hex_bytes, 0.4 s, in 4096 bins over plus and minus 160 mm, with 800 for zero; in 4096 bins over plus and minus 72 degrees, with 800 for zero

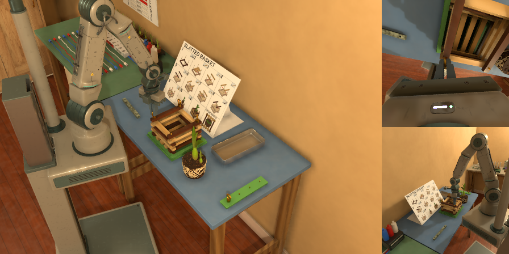R -180 1147 1389, 0 100 0, 81 0 -59, 5. Base. Camera 1298, -1 66 75, 100 2 0

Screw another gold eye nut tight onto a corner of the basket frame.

8037FD801807802D9AFF6800800800
